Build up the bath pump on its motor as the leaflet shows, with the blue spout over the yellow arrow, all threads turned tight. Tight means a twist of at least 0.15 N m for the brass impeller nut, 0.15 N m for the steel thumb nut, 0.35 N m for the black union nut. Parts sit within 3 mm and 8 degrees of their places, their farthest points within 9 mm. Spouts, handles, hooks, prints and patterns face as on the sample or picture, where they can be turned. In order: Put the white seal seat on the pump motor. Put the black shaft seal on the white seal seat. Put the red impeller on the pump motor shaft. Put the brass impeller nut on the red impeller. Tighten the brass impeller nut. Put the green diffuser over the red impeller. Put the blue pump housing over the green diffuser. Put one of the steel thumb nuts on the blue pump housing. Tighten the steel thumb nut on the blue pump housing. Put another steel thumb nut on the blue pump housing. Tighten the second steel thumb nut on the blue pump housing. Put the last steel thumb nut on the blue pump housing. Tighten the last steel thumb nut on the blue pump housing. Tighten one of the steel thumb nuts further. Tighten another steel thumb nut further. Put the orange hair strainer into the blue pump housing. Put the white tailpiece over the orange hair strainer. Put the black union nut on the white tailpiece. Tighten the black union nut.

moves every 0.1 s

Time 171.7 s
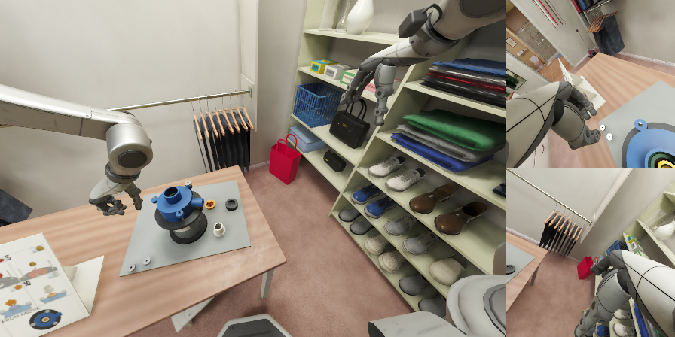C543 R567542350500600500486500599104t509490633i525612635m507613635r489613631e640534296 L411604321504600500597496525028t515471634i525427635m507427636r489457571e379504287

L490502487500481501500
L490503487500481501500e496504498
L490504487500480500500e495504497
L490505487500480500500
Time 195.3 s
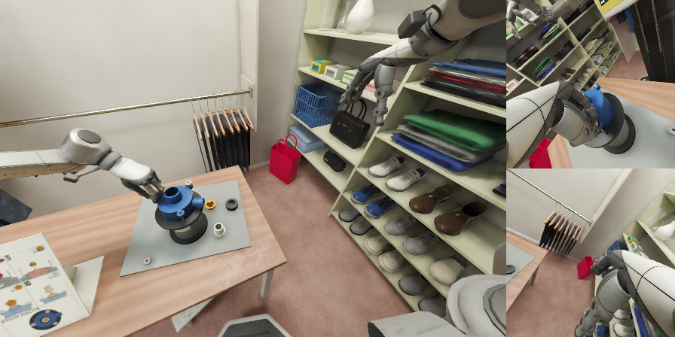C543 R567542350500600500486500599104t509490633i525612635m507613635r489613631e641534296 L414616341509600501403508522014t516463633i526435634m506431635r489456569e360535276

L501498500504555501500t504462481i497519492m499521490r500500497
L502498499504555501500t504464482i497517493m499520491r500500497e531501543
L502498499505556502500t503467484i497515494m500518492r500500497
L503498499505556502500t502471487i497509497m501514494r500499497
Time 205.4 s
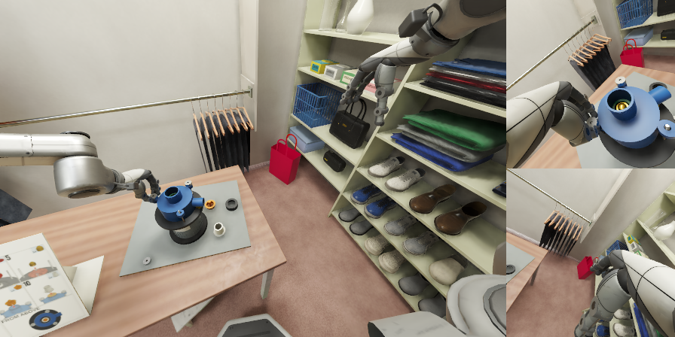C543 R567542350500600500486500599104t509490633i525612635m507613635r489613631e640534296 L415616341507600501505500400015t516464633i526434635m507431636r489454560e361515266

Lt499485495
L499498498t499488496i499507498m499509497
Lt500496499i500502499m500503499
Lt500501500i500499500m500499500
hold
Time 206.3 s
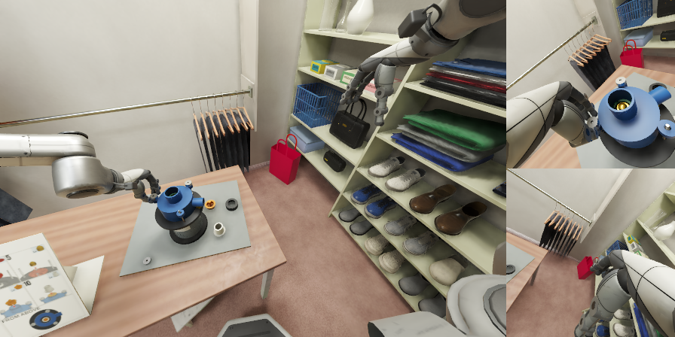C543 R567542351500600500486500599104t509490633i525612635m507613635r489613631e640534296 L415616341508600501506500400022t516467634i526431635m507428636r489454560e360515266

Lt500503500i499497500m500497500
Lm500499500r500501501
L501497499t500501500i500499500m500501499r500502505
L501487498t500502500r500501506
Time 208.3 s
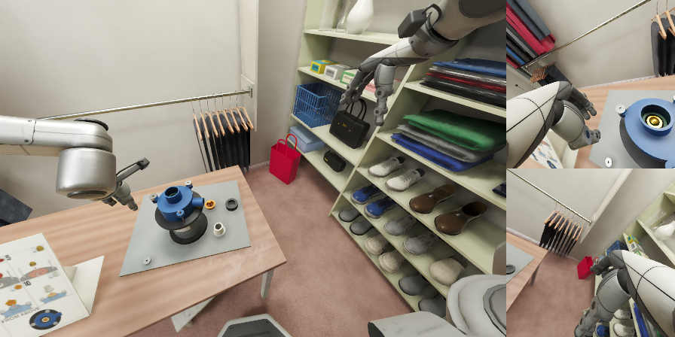C543 R567542351500600500486500599104t509490633i525612635m507613635r489613631e640534296 L410603324504600506585500447028t515471634i525427635m507427635r489456571e365509271

L497500488500480501500
L497501489499480501500
L497501489499481500500
L497501489499481500500
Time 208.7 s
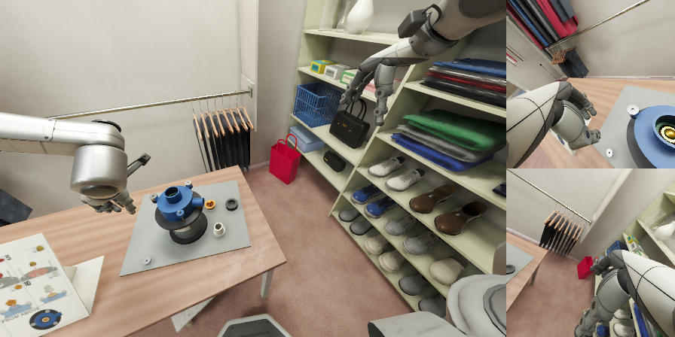C543 R567542351500600500486500599104t509490633i525612635m507613635r489613631e640534296 L409604320502600506596500473028t515471634i525427635m507427635r490456571e368509276

L497501488499480500500
L497502489499480500500
L497503490499480500500e506503511
L497504490500480500500
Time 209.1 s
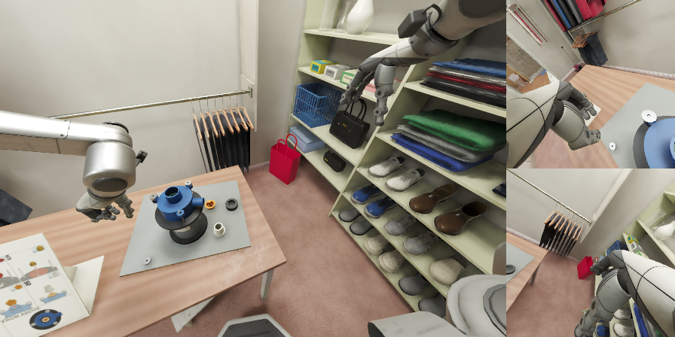C543 R567542351500600500486500599104t509490633i525612635m507613635r489613631e640534296 L408605316500600505600500502028t515471634i525427635m507427635r489456571e370511279

L497504489500480500500
L497505489499481500500
L497505490499481500500
L497506491499481500500
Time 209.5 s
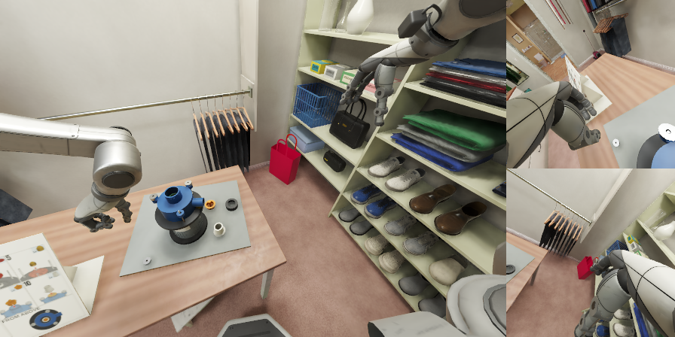C543 R567542351500600500486500599104t509490633i525612635m507613635r489613631e640534296 L407607312499600505595500530028t515471634i525427635m507427635r489456571e370513282

L497507492499480500500
L498508493500480499500
L498508493500480499500e501507504
L498508493499481499500
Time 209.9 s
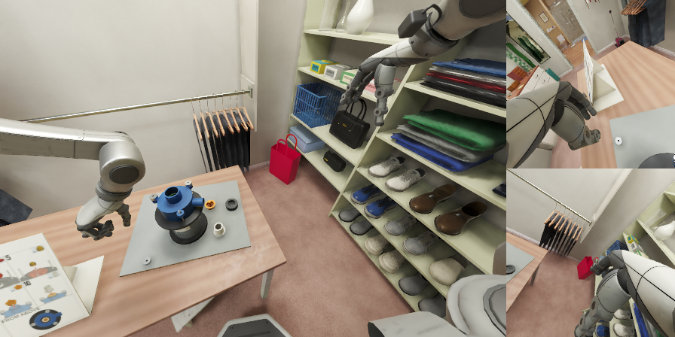C543 R567542351500600500486500599104t509490633i525612635m507613635r489613631e640534296 L406611309498600504583500556028t515471634i525427635m507427635r489456571e370516283

L498509494499481500500
L498510495500480500500
L498510495500480500500
L498510496500480499500
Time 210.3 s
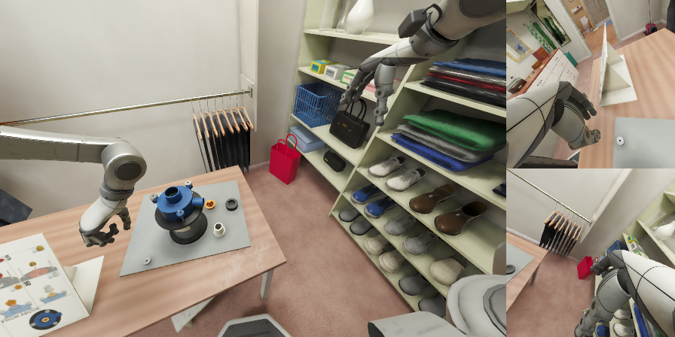C543 R567542351500600500486500599104t509490633i525612635m507613635r489613631e640534296 L405615308497600502564500577028t515471634i525427635m507427635r489456571e369520283

L499510497500481499500
L499510497500481499500
L499510497500481499500
L500510498500480499500
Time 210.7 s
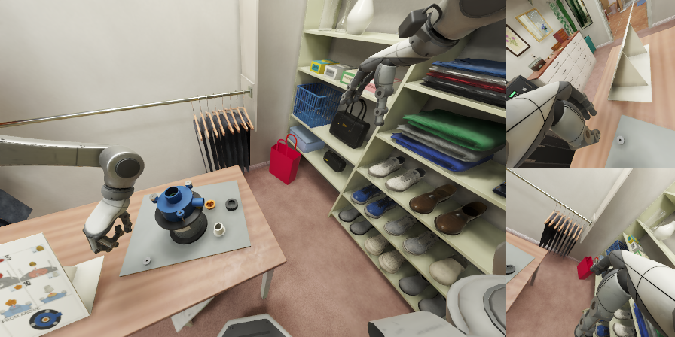C543 R567542350500600500486500599104t509490633i525612635m507613635r489613631e640534296 L405619307498600501540500591028t515471634i525427635m507427635r489456571e367524283

L500510499500480499500e497507499
L499510499500480499500
L499510498500481499500
L499510498500481499500
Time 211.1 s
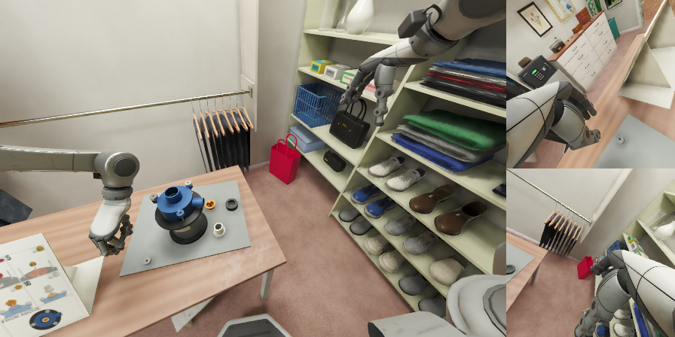C543 R567542350500600500486500599104t509490633i525612635m507613635r489613631e640534296 L405624307499600500513500599028t515471634i525427635m507427635r489456571e365528281

L499510499500480500500
L500510499500480500500
L500510499501481499500
L500510499501481499500
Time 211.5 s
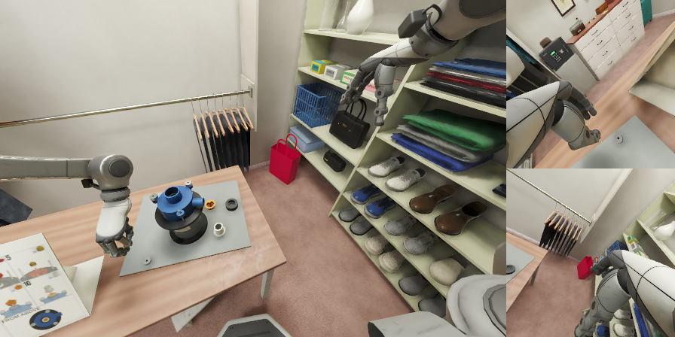C543 R567542350500600500486500599104t509490633i525612635m507613635r489613631e640534296 L405628307499600500485500599028t515471634i525427635m507427635r489456571e362531279

L499510499501480499500
L499511499500480499500
L500513498500481499500
L500518498501482499500
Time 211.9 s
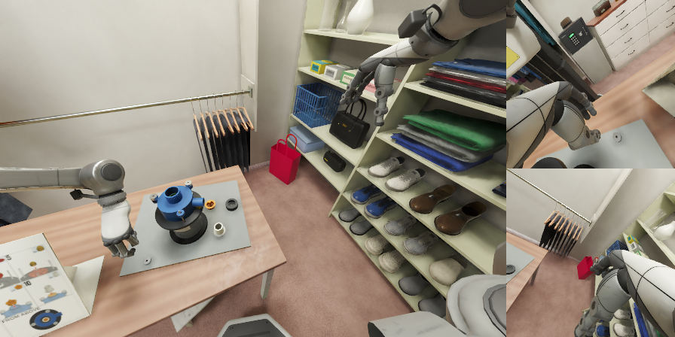C543 R567542351500600500486500599104t509490633i525612635m507613635r489613631e640534296 L405634307500600500458500591028t515471634i525427635m507427635r489456571e360535275

L499526498501483499500e498513499
L499538498501489500500
L500545499
L500542498
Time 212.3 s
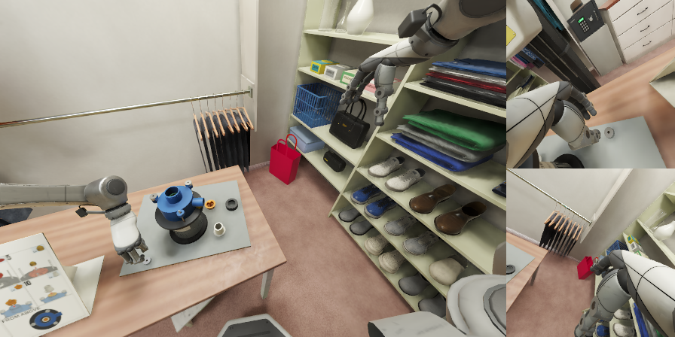C543 R567542351500600500486500599104t509490633i525612635m507613635r489613631e640534296 L405650307500600500446500584028t515471634i525427635m507427635r489456571e360543277

L500531498
L500516498
L500505498
hold
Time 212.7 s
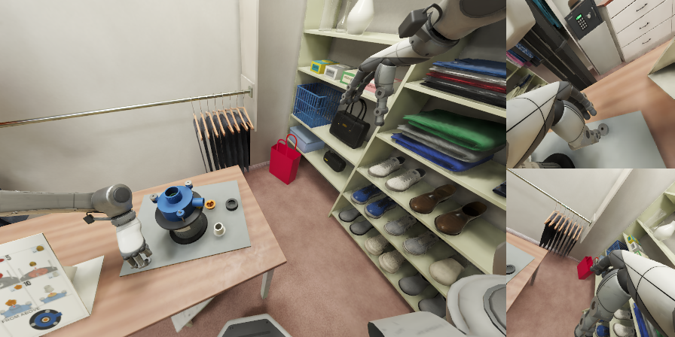C543 R567542350500600500486500599104t509490633i525612635m507613635r489613631e640534296 L404656306500600500446499584028t515471634i525427635m507427635r489456571e360548279

hold
hold
hold
L500499500
L500499500
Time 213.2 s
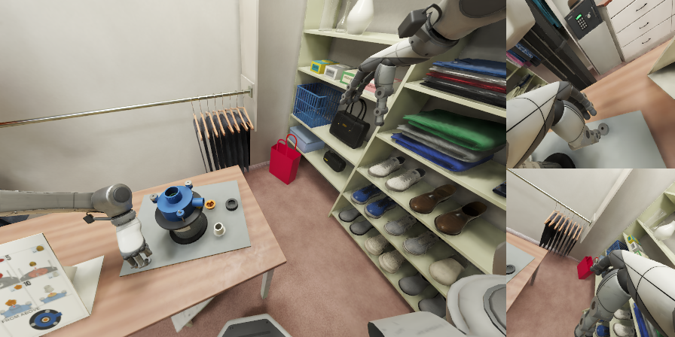C543 R567542351500600500486500599104t509490633i525612635m507613635r489613631e640534296 L404656306500600501446499584028t515471634i525427635m507427635r489456571e360548278

hold
hold
L499510499t499503500i500497500m500498500
L498520499
L498526498
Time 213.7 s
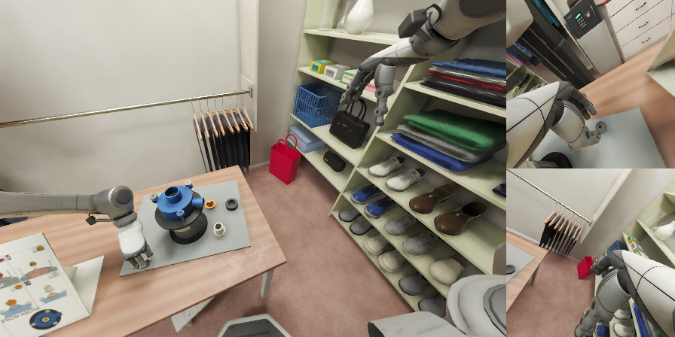C543 R567542351500600500486500599104t509490633i525612635m507613635r489613631e640534296 L404660307500600501446499584032t515473634i525425635m507425635r489456571e361551280

L499523499500500500500
L500514499
L500504499
hold
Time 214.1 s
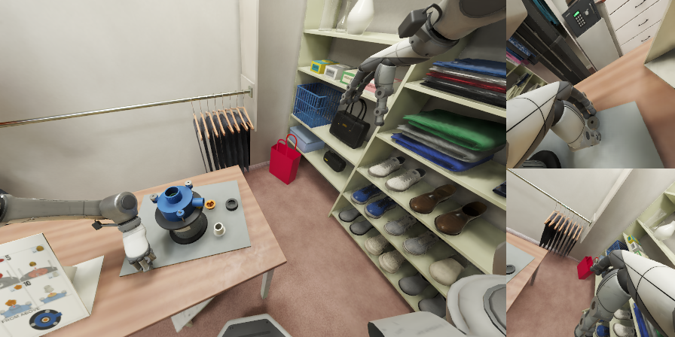C543 R567542350500600500486500599104t509490633i525612635m507613635r489613631e640534296 L404667307500600500446500584033t515474634i525424635m507425635r489456571e362555281

hold
hold
hold
Lt500497500i500503500m500503500
Lt501494500i500507500m500507500
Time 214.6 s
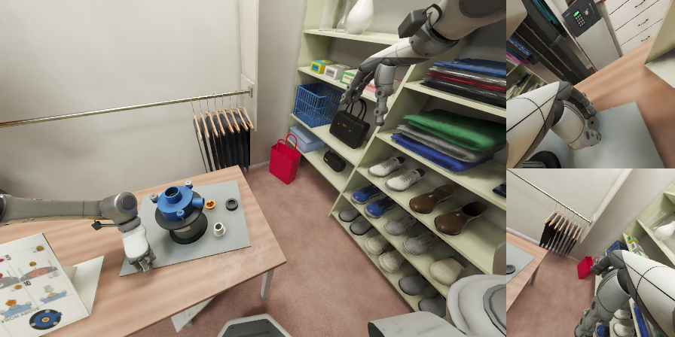C543 R567542351500600500486500599104t509490633i525612635m507613635r489613631e640534296 L404666307500600500446499584032t515474634i525425635m507425635r490456571e362555281

Lt501491501i500510500m500510500
Lt500499500i500501500m499500500
Lt500494499i500503499m499503499r500500499
Lt501488496i499504498m499505497r500500497
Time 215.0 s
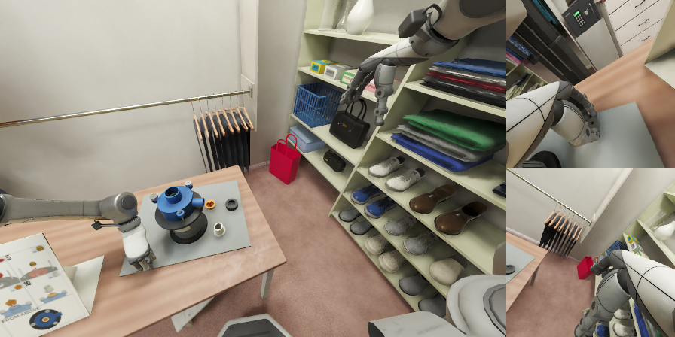C543 R567542351500600500486500599104t509490633i525612635m507613635r489613631e640534296 L404666307500600501446499584020t516467634i525431635m506431635r489456571e362555281

Lt502483495i499509498m500510497
Lt501489497i499506499m500506498r500500497
Lt500490498r500500497
Lt500490497r500500497
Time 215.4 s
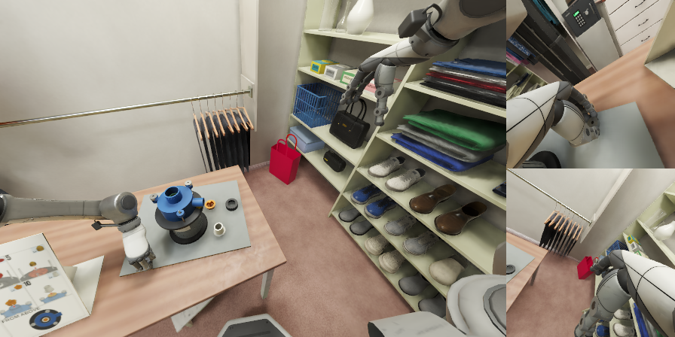C543 R567542350500600500486500599104t509490633i525612635m507613635r489613631e640534296 L404666307500600500446499584017t516465634i525433635m506433635r490456567e362555281

Lt500490497r500500497
Lt500490497r500500497
Lt500490497r500499497
L500493499t500490497r500499497
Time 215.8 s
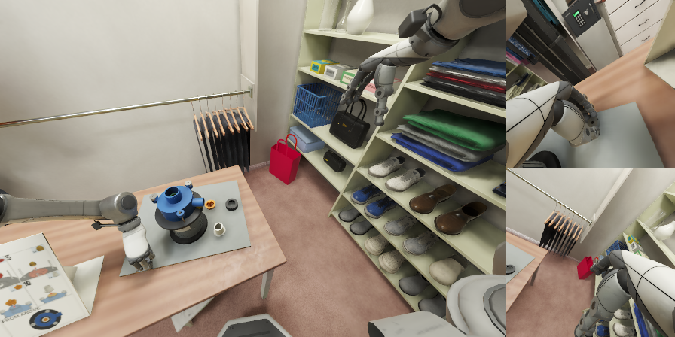C543 R567542351500600500486500599104t509490633i525612635m507613635r489613631e640534296 L404666306500600500446499584017t516465634i525433635m506433635r490456563e362555281

L500480499t500490497
L501465499t500490497r500499498
L500452500t500490497e495470491
L500444500t500488497i499507498m500506498r499499499e495465489
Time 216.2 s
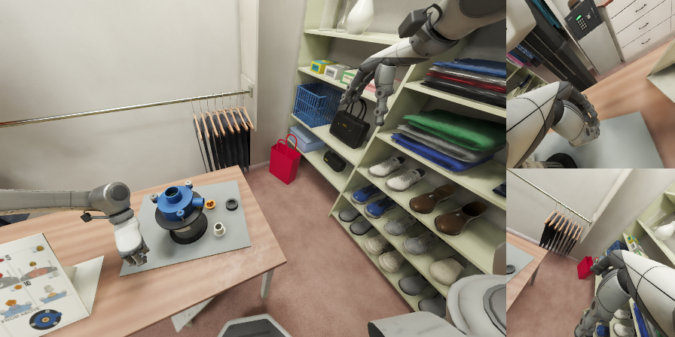C543 R567542350500600500486500599104t509490633i525612635m507613635r489613631e640534296 L404651307500600501446499584017t516465634i525433635m506433635r489454561e360547277

L501442500t500486496m500507498r499499499
L501441500499499499500t501484495i499508497m500508497
L501441500499498499500t501484495
L501441501499496500500t501483495i499509497m500509497
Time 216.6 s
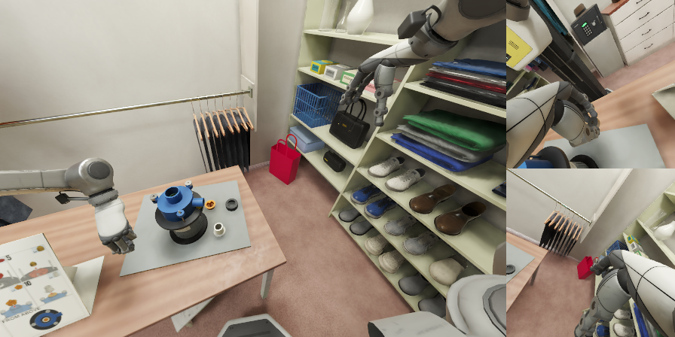C543 R567542351500600500486500599104t509490633i525612635m507613635r489613631e640534296 L404627307500600501445499583016t516465634i525433635m507433635r489454560e357534270

L502442501499494500500t501483495
L509446505500493500500t501483495e501479490
L521451511500493500500t501483495e506481502
L533464518499493500500t501484494e511487518
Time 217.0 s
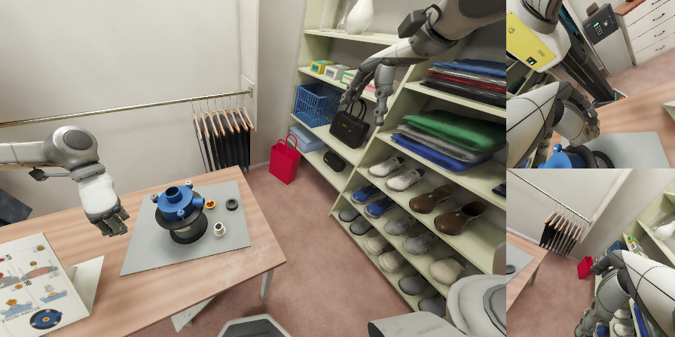C543 R567541351500600500486500599104t509490633i525612635m507613635r489613631e641534297 L410606311500600501437499578016t516465634i526433635m507433635r489454560e357524265

L544480523499493500500t501483494e516495532
L549492526500493500500t501483494e519500538
L551498527500493499500t501484495m499509496e522502540
L550501526500493499500t501484495
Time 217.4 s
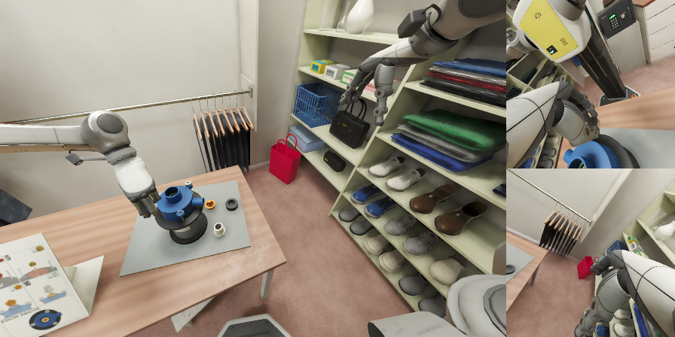C543 R567542351500600500486500599104t509490633i525612635m507613635r489613631e640534296 L430603321500600500430500571015t516465634i526433635m506433635r489454560e364522278

L547505524501494499500t501484495
L536512518501496499500t501484495
L518521509t501484495
L505521502t501484495
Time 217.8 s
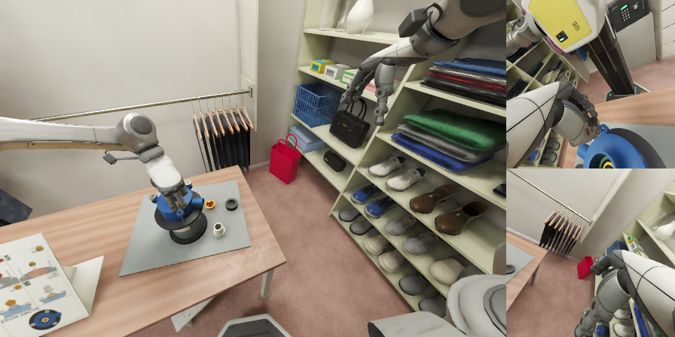C543 R567542350500600500486500599104t509490633i525612635m507613635r489613631e640534296 L441609328500600499426500568015t516465634i526433635m506433635r489454560e372526290

L499512499t500484495
Lt500484495
L499499498t500489497i499506499m500506498
Lt500489497
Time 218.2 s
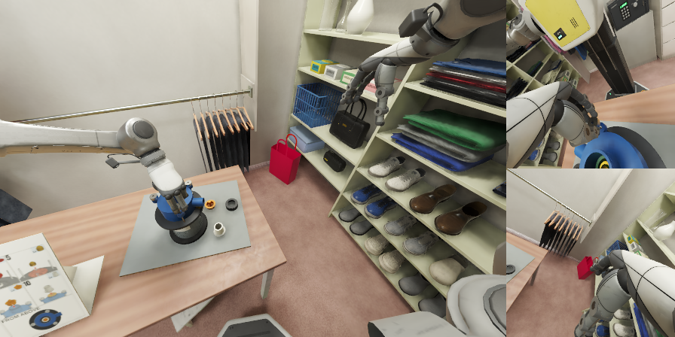C543 R567541350500600500486500599104t509490633i525612635m507613635r489613631e640534296 L442611328500600500426500568016t516465634i526433635m506433635r489454560e372528291

Lt500489497
L499501499t500489497i499506498
L499506499t500489497
L499511499t500488497
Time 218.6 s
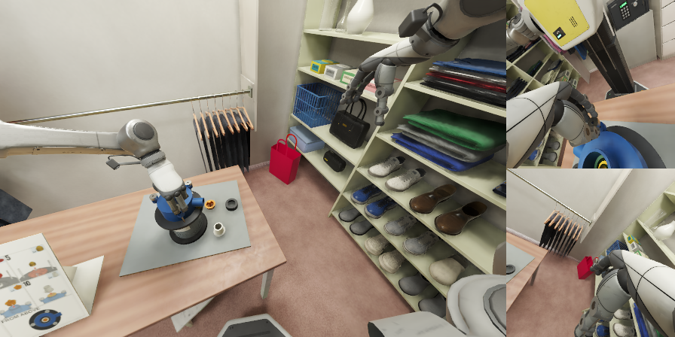C543 R567542350500600500486500599104t509490633i525612635m507613635r489613631e640534296 L441612328500600500426500568016t516466634i526434635m506434635r489454560e372528291

L499509499t500488496
Lt500488496
Lt500488496
L500499499t500489497
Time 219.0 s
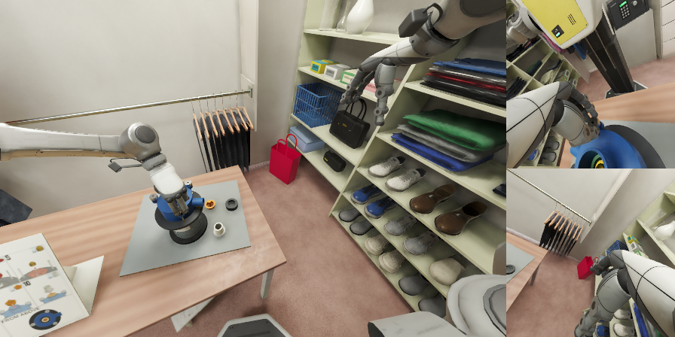C543 R567542350500600500486500599104t509490633i525612635m507613635r489613631e640534296 L441614328500600500426500568016t516465634i526433635m506433635r489454560e372530292

L500500499t500489497
L500502499t500489497
L499504499t500489497
L499503499t500489497
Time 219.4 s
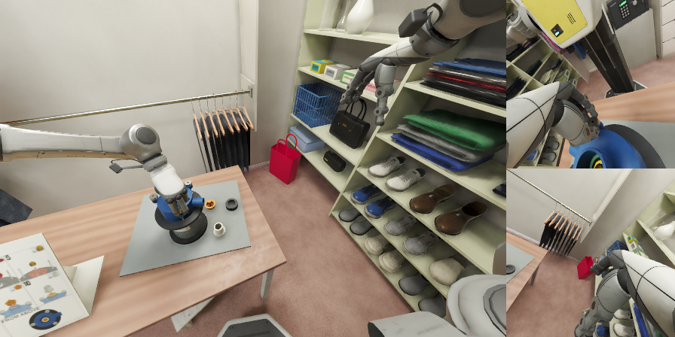C543 R567541350500600500486500599104t509490633i525612635m507613635r489613631e640534296 L441615328500600500426500568016t516465634i526433635m506434635r489454560e372530292

Lt500488496
Lt500486496i498507498m500507497
Lt500484495i498508497
L500501499501501501500t500483495i498509497m500508496
L500500499504504503500t500484495
L501500498507510505500t500482494
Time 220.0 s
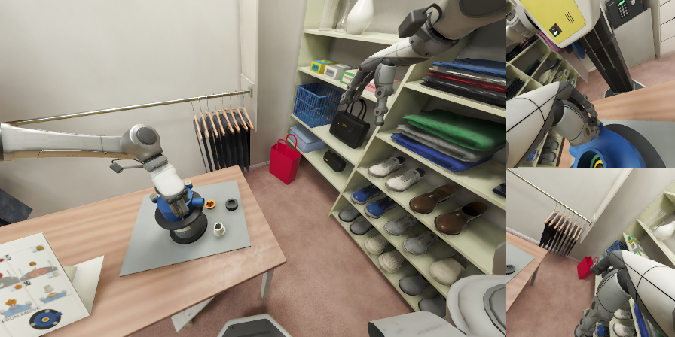C543 R567542351500600500486500599104t509490633i525612635m507613635r489613631e640534296 L441615328499600502428498569015t516465634i526434635m506434634r489454560e373530292

L501500498505527505500t500482494i498510497m500508497
L501500499501544504500t500481494e531496530
L501500499498554505500t500481493
L501500499498556505500t500481494i499509497
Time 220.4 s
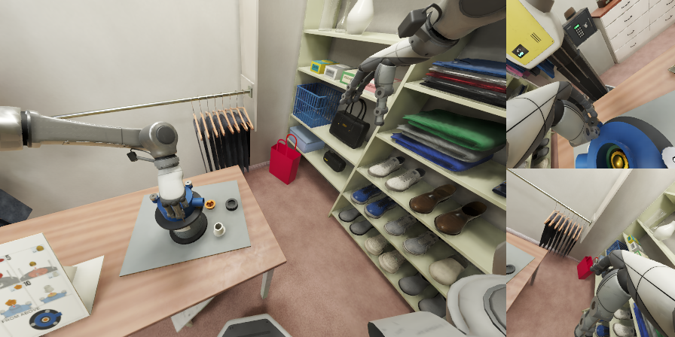C543 R567542351500600500486500599104t509490633i525612635m507613635r489613631e640534296 L442615328496600507473492596015t516465634i525434635m506435634r489454560e382527301

L501500499498556505500t500483494e539493528
L501500499498556505500t500483495i499508498m500507498
L500500498498556505500t500484495m500506498
L500500498498556505500t500484495e531487514
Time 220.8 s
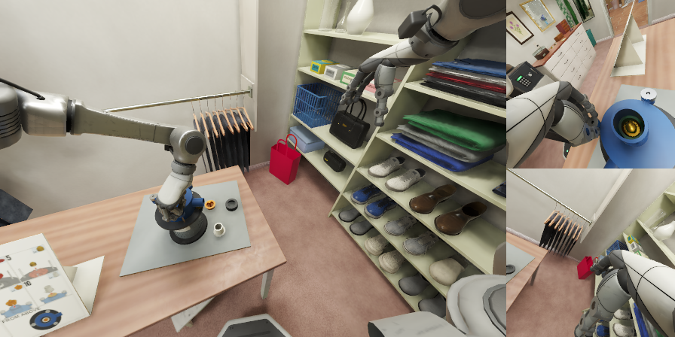C543 R567542350500600500486500599104t509490633i525612635m507613635r489613631e640534296 L442616328496600507550496586015t516466634i526434635m506435634r489454560e396524310

L500500498498556505500t500486496i498507498m501505498
L500500498498556505500t499488496
L500500498498555505500t499489497i498506498m500504499
L499500498498555505500t499490497e513482500
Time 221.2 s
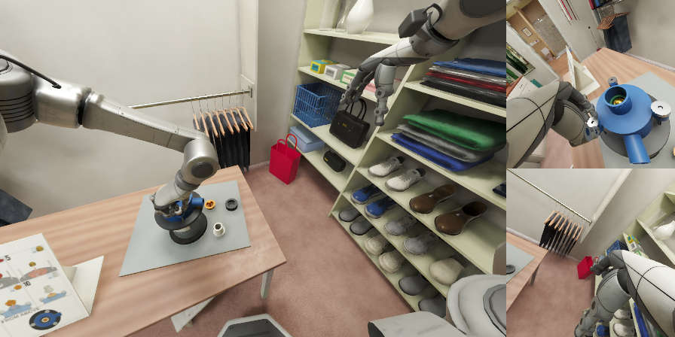C543 R567542350500600500486500599104t509490633i525612635m507613635r489613631e640534296 L442615327496600507597502525016t516465634i526433636m507434635r489454560e404517313

L499499498498555504500t499488497
L499500498498556504500t499488497m500506498
L499500498498556504500t499487496i499508497e494481489
L498499498498555505500t499488496
